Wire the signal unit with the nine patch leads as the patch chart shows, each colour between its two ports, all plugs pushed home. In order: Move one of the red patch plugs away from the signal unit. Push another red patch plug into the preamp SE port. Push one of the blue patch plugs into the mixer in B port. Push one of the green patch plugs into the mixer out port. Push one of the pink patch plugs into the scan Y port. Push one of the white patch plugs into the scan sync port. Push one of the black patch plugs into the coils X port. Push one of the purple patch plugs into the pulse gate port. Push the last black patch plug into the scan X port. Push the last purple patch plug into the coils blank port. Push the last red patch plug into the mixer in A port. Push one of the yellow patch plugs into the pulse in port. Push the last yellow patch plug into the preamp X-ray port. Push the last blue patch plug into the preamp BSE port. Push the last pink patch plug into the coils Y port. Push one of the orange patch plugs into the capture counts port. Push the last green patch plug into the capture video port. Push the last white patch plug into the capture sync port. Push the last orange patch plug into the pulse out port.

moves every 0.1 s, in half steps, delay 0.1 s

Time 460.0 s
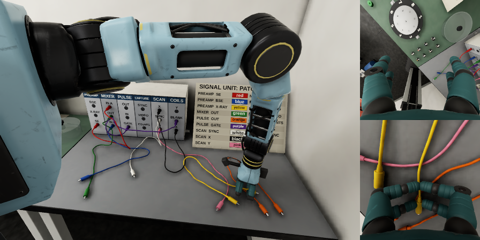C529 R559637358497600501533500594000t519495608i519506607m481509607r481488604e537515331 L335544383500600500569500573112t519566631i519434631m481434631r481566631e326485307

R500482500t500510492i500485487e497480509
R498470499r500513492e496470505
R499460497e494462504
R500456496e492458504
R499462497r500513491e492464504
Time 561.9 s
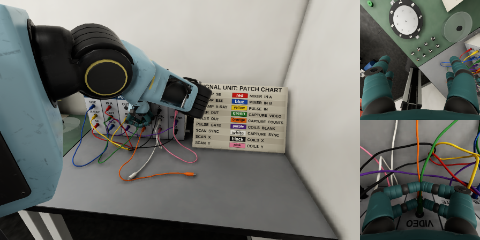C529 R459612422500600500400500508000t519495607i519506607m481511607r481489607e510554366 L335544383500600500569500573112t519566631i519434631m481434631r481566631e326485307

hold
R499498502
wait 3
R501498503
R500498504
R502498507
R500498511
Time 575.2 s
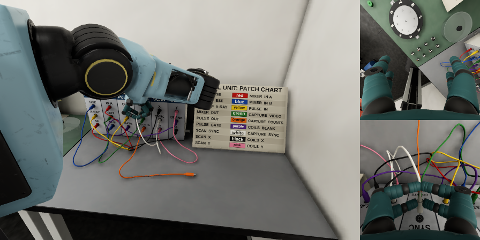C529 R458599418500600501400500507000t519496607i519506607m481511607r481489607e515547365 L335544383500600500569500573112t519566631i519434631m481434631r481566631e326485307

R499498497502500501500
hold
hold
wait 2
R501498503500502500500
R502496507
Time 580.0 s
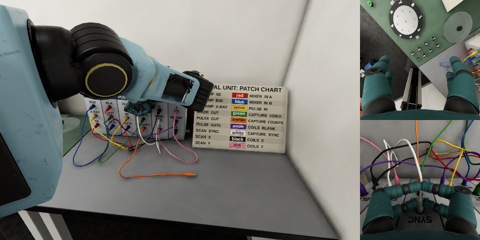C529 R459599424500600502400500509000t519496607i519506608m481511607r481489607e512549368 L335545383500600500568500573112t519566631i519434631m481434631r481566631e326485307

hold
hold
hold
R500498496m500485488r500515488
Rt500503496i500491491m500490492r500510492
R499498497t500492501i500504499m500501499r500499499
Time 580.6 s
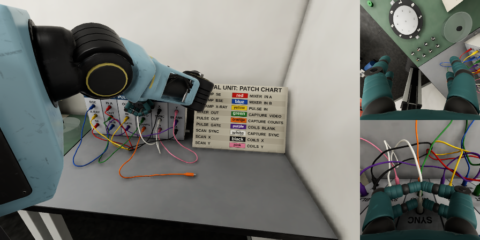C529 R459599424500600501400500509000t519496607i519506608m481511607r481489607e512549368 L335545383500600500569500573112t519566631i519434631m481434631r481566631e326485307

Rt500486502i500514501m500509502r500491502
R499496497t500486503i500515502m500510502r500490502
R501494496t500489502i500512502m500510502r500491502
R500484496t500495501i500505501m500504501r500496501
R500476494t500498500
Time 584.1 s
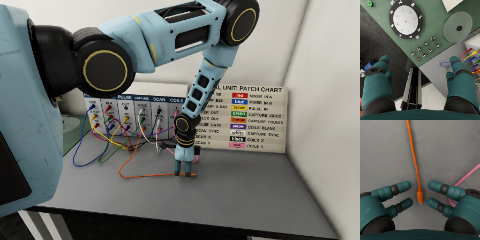C529 R506631374496600500508500600026t519478609i519521609m481521609r481479609e526503355 L335544383500600500569500573112t519566631i519434631m481434631r481566631e326485307

R499530497
R499526497
R501518498
R501512498
R499506497
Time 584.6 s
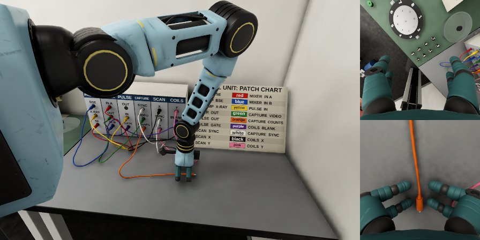C529 R506636374497600500504500600026t519478609i519521609m481521609r481479609e527509356 L335544383500600500569500573112t519566631i519434631m481434631r481566631e326485307

hold
hold
hold
R499502497t500505500i500495500m500495500r500505500
R499504497
Rt500505500i500495500m500495500r500505500
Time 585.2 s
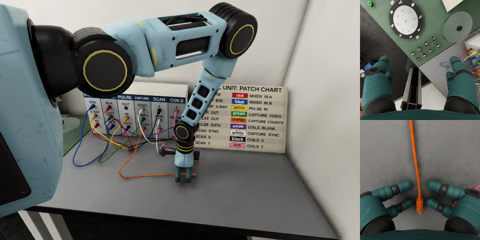C529 R506637374497600500503500600022t519481609i519519609m481519609r481481609e527509356 L335544383500600500569500573112t519566631i519434631m481434631r481566631e326485307

R501506498t500505500i500495500m500495501r500504501
R501506498t500505500i500495500m500496501r500504501
R501508498t500505500i500495500m500496501r500504501
R499508497t500505500i500495500m500496501r500502501
Rt500505500i500495500m500501501r500498501
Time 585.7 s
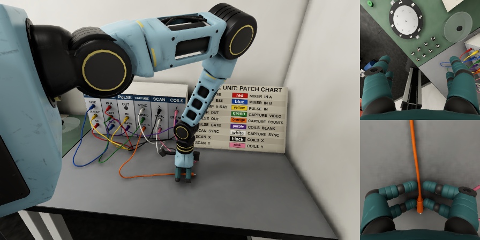C529 R506637374498600501503500600006t519489609i519511609m481513608r481487608e527510356 L335544383500600500569500573112t519566631i519434631m481434631r481566631e326485307

R499510497t500505500i500495500r500498501
Rt500505500i500495500
Rt499500500i500499500m500500501r500499501
Rt500504497i500493495m500493497r500507497
R501508498t500508493i500487489m500487491r500513491
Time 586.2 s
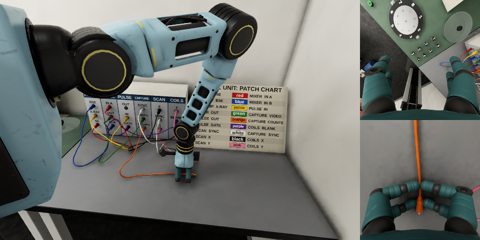C529 R506637374497600501503499600000t518493608i519508608m481512607r481487607e527510356 L335544383500600500569500573112t519566631i519434631m481434631r481566631e326485307

R499506497t500511491i500483485m500484487r500517487
R501500498i500484486m500485488r500515488
R499490497t500509493i500485487m500485489r500515489
R499478497
R499464497
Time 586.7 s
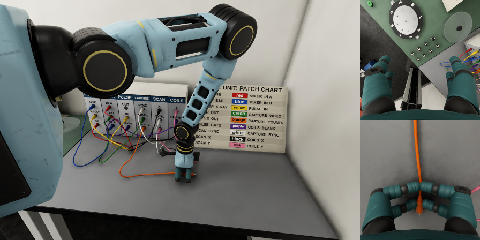C529 R506636374497600500503500600000t518495607i519506607m481510607r481489607e527509356 L335544383500600500569500573112t519566631i519434631m481434631r481566631e326485307

R499458497
R500458496
R500468496
R499478497
R499488497
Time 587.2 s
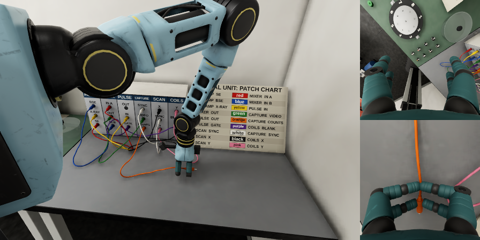C529 R507629374497600501504499600000t519495607i519506607m481510607r481489607e526503355 L335544383500600500569500573112t519566631i519434631m481434631r481566631e326485307

hold
hold
hold
R493488495500494500500
R485476494500486500500
R462454494502466501500
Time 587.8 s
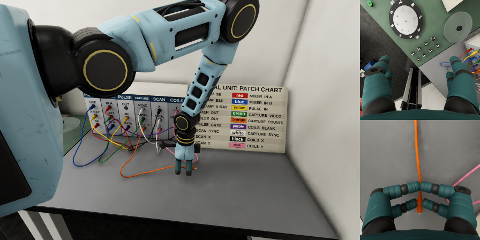C529 R506628374497600500503500600000t519495607i519506607m481510607r481489607e526501355 L335544383500600500569500573112t519566631i519434631m481434631r481566631e326485307

R439436499502446501500
R415426511502430501500
R398426522500422500500
R384430530500420500500
R377434531500422500500
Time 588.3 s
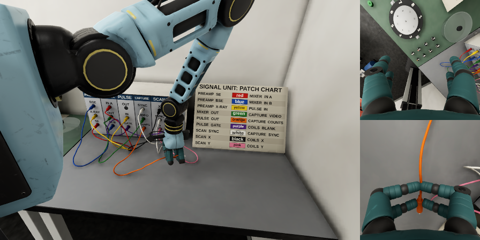C529 R492615376497600500462499593000t519495607i519506607m481510607r481489607e522492355 L335544383500600500569500573112t519566631i519434631m481434631r481566631e326485307

R373438532500422500500
R370442529500422500500
R368444528500420500500
R371446527500418500500
R383448529501416503500
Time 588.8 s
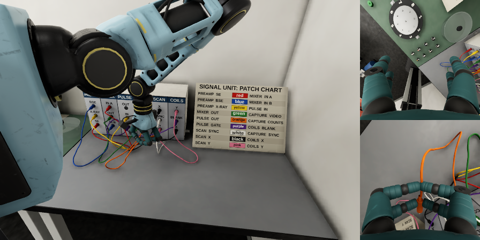C529 R466603383499600498419500558000t519495607i519506607m481510607r481489607e523504361 L335544383500600500569500573112t519566631i519434631m481434631r481566631e326485307

R396450532501418503500e493750512
R408452553502432501500e451750518
R410454577503446499500
R419464604503464499500
R435478625
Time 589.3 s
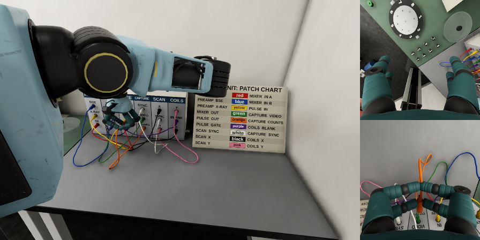C529 R448594392499600498401499515000t519495607i519506607m481511607r481489607e519542364 L336544383500600500569500573112t519566631i519434631m481434631r481566631e326485307

R459498628
R478514616
R493528587504500500500i500486488
R498536557
R500532530
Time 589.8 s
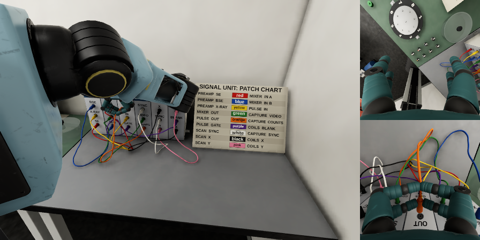C529 R439594417499600498400500507000t519495607i519505607m481511607r481489607e500553374 L335545383500600500569500573112t519566631i519434631m481434631r481566631e326485306

R498522512
hold
hold
hold
hold
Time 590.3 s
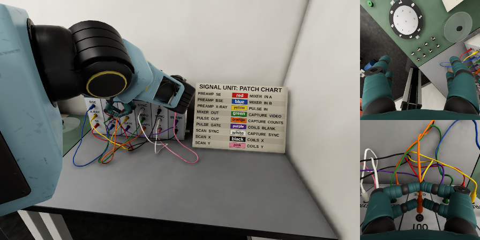C529 R439598420499600499400500507000t519495607i519505607m481511607r481489607e499554374 L335544383500600500569500573112t519566631i519434631m481434631r481566631e326485307

R501500498
R500500504
R499502508503500499500
R500502513
R500502513
R500500511
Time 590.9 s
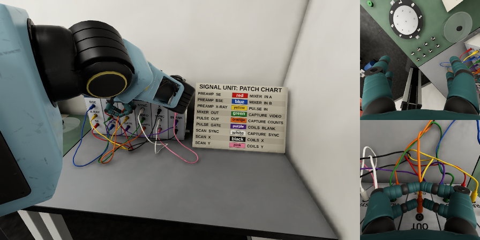C529 R439599422500600500400500507000t519495607i519505607m481511607r481489607e499554374 L335544383500600500569500573112t519566631i519434631m481434631r481566631e326485307

R500500506
hold
R500498500
hold
hold
hold
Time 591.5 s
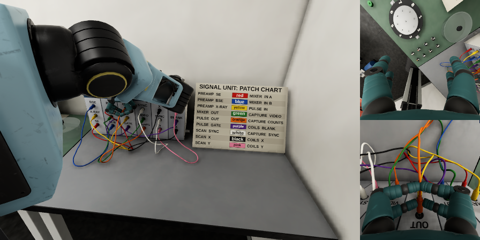C529 R439599423500600500400500507000t519495607i519505607m481511607r481489607e498554374 L335544383500600500569500573112t519566631i519434631m481434631r481566631e326485307

hold
hold
R500498500
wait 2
R500498500
hold
R500498500
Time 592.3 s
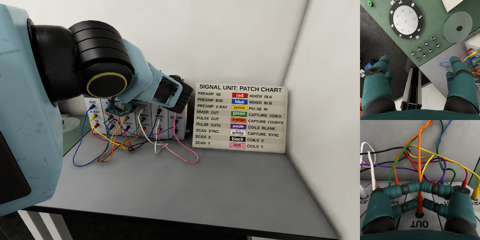C529 R439599424500600500400500507000t519495607i519505607m481511607r481489607e498554375 L335544383500600500569500573112t519566631i519434631m481434631r481566631e326485307

R500498500
hold
R499498502
R499498502
R500498504
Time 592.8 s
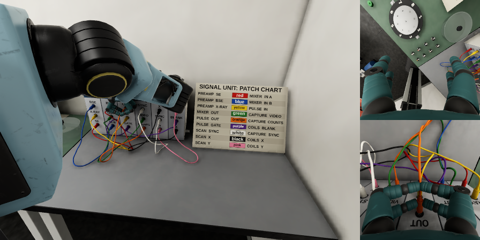C529 R439599424500600500400500507000t519495607i519505607m481511607r481489607e498554375 L335544383500600500569500573112t519566631i519434631m481434631r481566631e326485307

hold
hold
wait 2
R501500503
R500500504
R501498509
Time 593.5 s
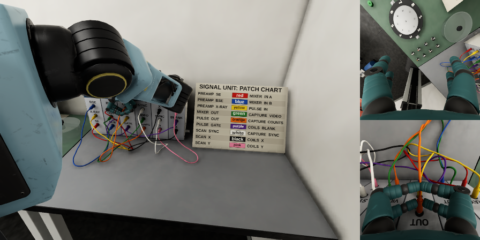C529 R439599425500600501400500507000t519495607i519505607m481511607r481489607e497554375 L335544383500600500569500573112t519566631i519434631m481434631r481566631e326485307

R502498511
R501498515
R502500518
R502500518
R504500518
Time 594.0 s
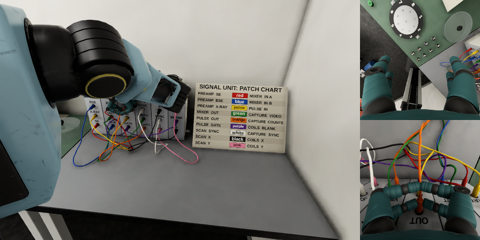C529 R440599427500600501400500507000t519495607i519505607m481511607r481489607e496554376 L335544382500600500569500573112t519566631i519434631m481434631r481566631e326485307

hold
hold
R500500506
R500500500
R500500496
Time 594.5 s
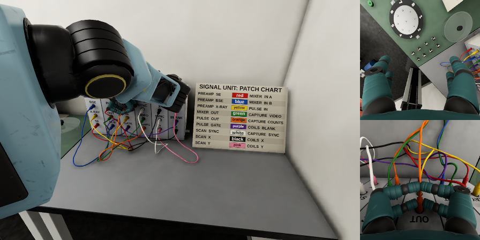C529 R440599427500600501400500507000t519495607i519505607m481510607r481489607e496554376 L335544382500600500569500573112t519566631i519434631m481434631r481566631e326485307

R500500494
hold
hold
hold
hold
R499500497t500504496i500493493m500490492r500510493
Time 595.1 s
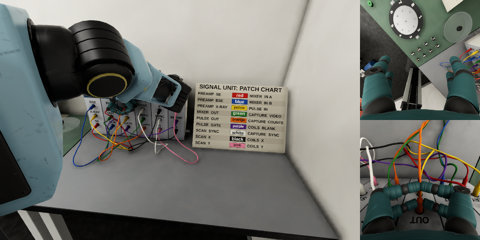C529 R440599426500600501400500507000t519495607i519505607m481510607r481489607e497554375 L335544383500600500568500573112t519566631i519434631m481434631r481566631e326485307

Rt500493500i500505499m500501498r500499499
R498498499t500489501i500515502m500509501r500491502
Rt500486502i500516502m500511501r500490502
R499494497i500513502m500510502r500490503
R500484496i500505501m500504501r500496501
R501474492
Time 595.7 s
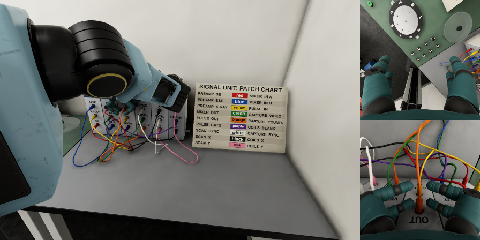C529 R439599426500600500400500507025t519480609i519521609m481521609r481479609e496554376 L335544383500600500568500573112t519566631i519434631m481434631r481566631e326485307

R501464485r500501500
R505460474
R525462437498502499500
R554468401
R589476380
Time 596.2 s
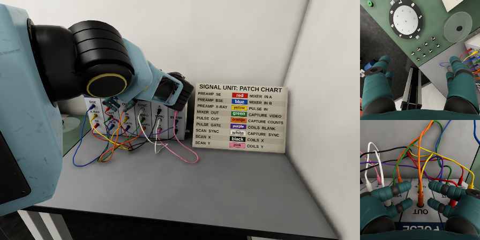C529 R440593423500600501400500507026t519479609i519521609m481521609r481479609e499552375 L335545383500600500569500573112t519566631i519434631m481434631r481566631e326485307

R613484378498502499500
R610490398498500499500
R591494421496498499500e565236456
R574494438e516256463
R574494444
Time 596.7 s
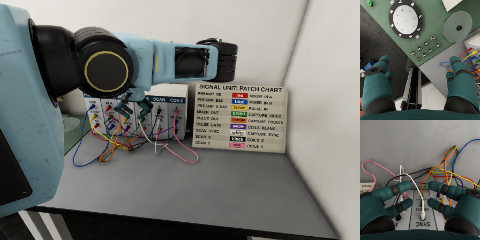C529 R462590400500600501400500507026t519479609i519521609m481521609r481479609e525511361 L336544383500600500569500573112t519566631i519434631m481434631r481566631e326485307

R603494440
R635494430497504501500
R657494426
R666496427
R668496432
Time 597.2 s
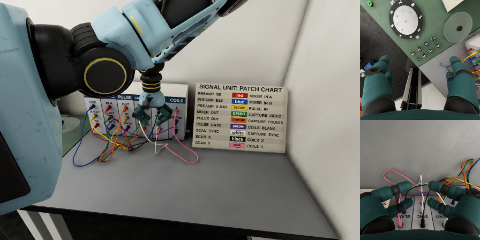C529 R485589388500600500400500508026t519479609i519521609m481521609r481479609e523482341 L335544383500600500568500573112t519566631i519434631m481434631r481566631e326485307

R668498438499502497500
R668500443499502497500
R665502446
R650506453
R627508462499502497500
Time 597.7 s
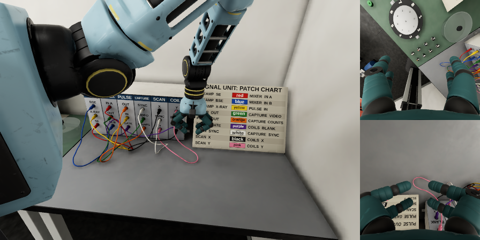C529 R519589376499600500400499509026t519479609i519521609m481521609r481479609e524479322 L335545383500600500569500573112t519566631i519434631m481434631r481566631e326485307

R591510474
R555508484
R526506493
hold
hold
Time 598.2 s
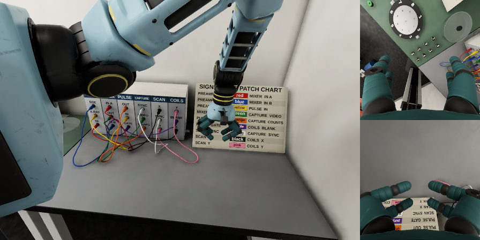C529 R534591372500600499401500510026t519479609i519521609m481521609r481479609e525482319 L335544383500600500569500573112t519566631i519434631m481434631r481566631e326485307

hold
hold
hold
hold
hold
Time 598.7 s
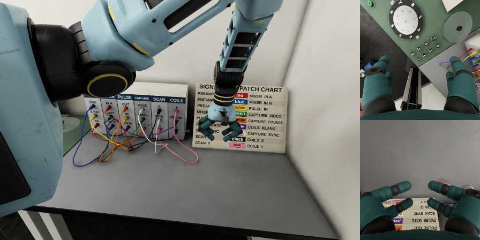C529 R534591372500600499401500510026t519479609i519521609m481521609r481479609e525482319 L335544383500600500569500573112t519566631i519434631m481434631r481566631e326485307

hold
hold
hold
hold
hold
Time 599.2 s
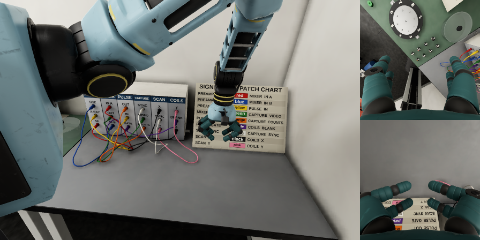C529 R534591372500600499401500510026t519479609i519521609m481521609r481479609e525482319 L335544383500600500569500573112t519566631i519434631m481434631r481566631e326485307

done
